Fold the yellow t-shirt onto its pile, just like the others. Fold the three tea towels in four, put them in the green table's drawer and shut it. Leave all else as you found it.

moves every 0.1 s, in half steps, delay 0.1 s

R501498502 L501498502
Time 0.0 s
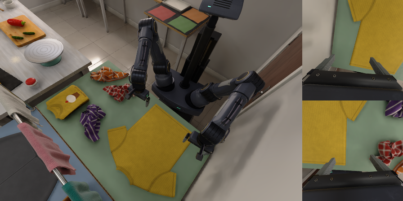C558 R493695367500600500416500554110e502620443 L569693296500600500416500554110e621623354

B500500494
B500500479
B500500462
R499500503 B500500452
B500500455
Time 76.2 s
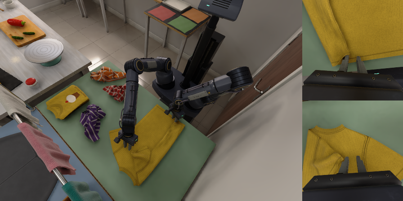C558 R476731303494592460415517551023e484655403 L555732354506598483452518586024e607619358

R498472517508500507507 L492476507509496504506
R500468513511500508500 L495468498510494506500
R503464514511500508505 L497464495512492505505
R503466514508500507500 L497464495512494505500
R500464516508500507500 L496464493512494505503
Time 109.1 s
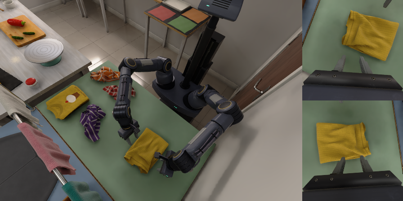C558 R489712310522592467435489425046e475661408 L527708277472596504533506594043e602640327

R545494533512500505500 L550482537503468489500
R545496533511500503504 L550480539501468490504
R545496533511500503500 L550480539502468492500
R544496535512500505504 L550480539504468491503
R546494534512500505500 L550482539503468489500
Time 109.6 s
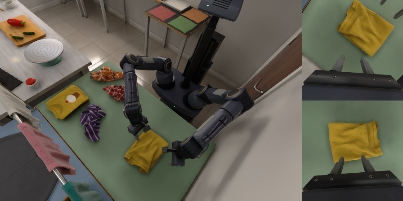C558 R502711319518596477435494424058e478654410 L541703288481598499502501600053e610630338

R545494533512502505504 L549482540503468489503
R545496533511502503500 L549482540503466489500
R544496535512500505504 L550480539504466491504
R543496533512500505500 L550480537502468492500
R541494530509500504500e512490496 L547482536502470492500
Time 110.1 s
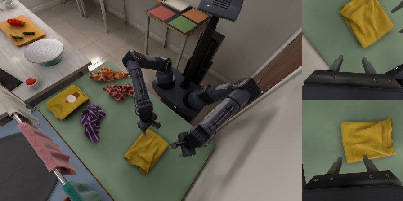C558 R512710326514598486434498424066e482649410 L553699296489599497476500597060e617624348

R528496521505500502500 L531488524501480493500
R510498510503500501500
L499500503
L499500503
R503502501500500500496
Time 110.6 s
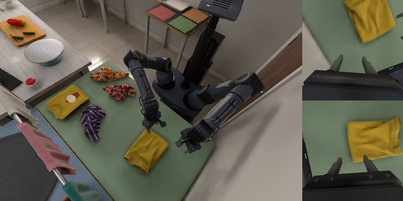C558 R515710329513599488434500425066e483648410 L556698299492600497467501595060e619623351

R512514493502500504500
R525530484506500506492
R532538480506500506500
R532540480506500506492
R532540480507500508500
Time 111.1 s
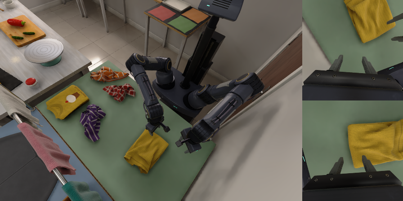C558 R521717325509599492434500425055e488651402 L556698299492600497468501595060e619623351

R531540481507500508500
R521532489
R507526496
R501522502
R500522500
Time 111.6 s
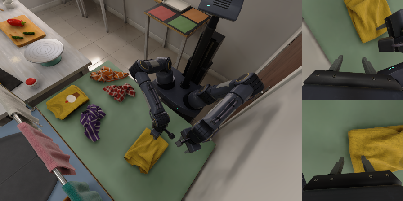C558 R525726322505600495434500425055e492655396 L556698299492600497468500595060e619623351

R502522499
R500522500
R501522502
R501520502
R501522502
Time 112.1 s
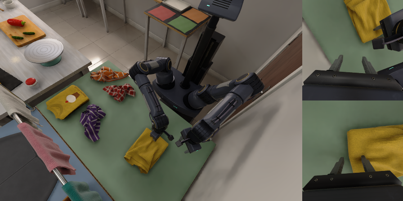C558 R526732321505600495434500425055e492657394 L556698299492600497468500595060e619623351

R500520500500500500493
R499512498
R497508499500500500486
R497508499
R498506501502500499493e495514496
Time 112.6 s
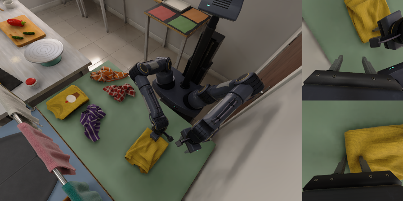C558 R525734320505600494434499425040e492658394 L556698299492600497468501595060e619622351

R497506499
R497506499502500499494
R497506499
R497506499502500499493
R496506497
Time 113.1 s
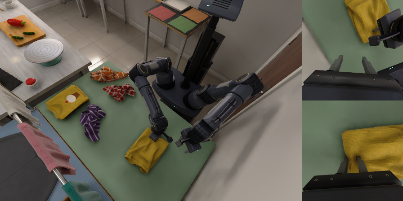C558 R524734319504600494434499425021e491659393 L556698299492600497468501595060e619623351

R497506499502500499493
R496506500
R497506499502500499494
R495506498
R496506497
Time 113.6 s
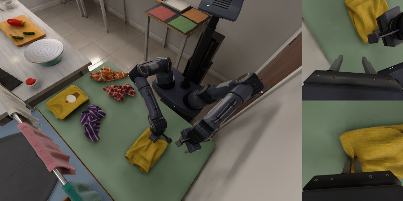C558 R523734318505600495434499425008e492660392 L556698299492600497468501595060e619623351

R495506498500500500495
R495506498
hold
hold
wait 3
R494482501503500501500
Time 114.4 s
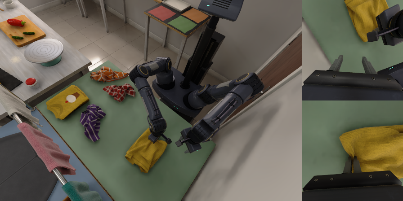C558 R523734317505600495434499425005e492661392 L556698299492600497468500595060e619623351

R491458500504500503500
R490442499503500505500
R493438499503500505500
R492438502505500504500
R490436503505500504500
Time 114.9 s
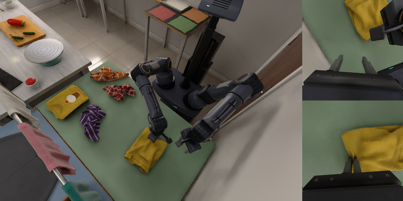C558 R521722317502600498434500425005e496656392 L556698299492600497468500595060e619623351

R487438505
R486440508501500502500
R484440509
R482440510e502488508
R483440511e501490506
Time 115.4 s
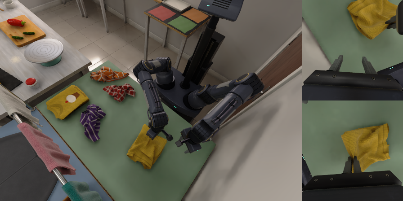C558 R517707318500600500434500425005e498652394 L556698299492600497468500595060e619623351

R482440512
R483440511
R483442511
R484442516
R484442520500502500500
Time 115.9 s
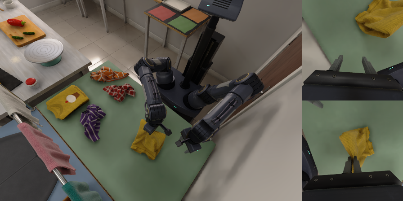C558 R513692320500600500434500425005e500648396 L556698299492600497468500595060e619623351

R484446525500506500500
R484448529500510500500
R484450534500512500500
R483450536500512500500
R483450536500512500500
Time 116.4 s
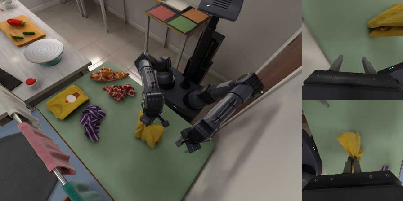C558 R509679326500600500429500430005e499642402 L556698299492600497468500595060e619623351

R483450536500512500500
R483450536500512500500
R484454534500510500500
R490470524500506500500
hold
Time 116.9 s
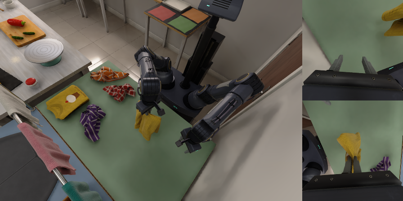C558 R504667335500600500423500437005e499638407 L556698299492600497468500595060e619623351

hold
hold
hold
R501498502498502501500
hold
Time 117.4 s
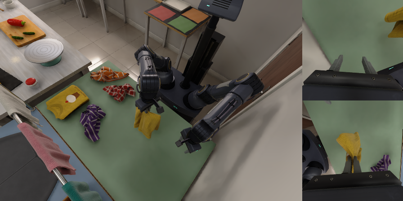C558 R504666335500600500422500437005e499638408 L556698299492600497468500595060e619623351

hold
hold
hold
hold
hold
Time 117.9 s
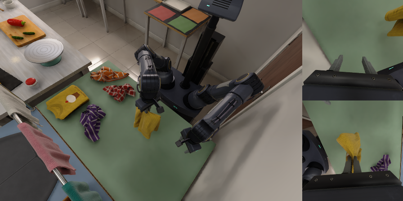C558 R504666335500600499422500437005e499637408 L556698299492600497468500595060e619623351

hold
hold
hold
hold
hold
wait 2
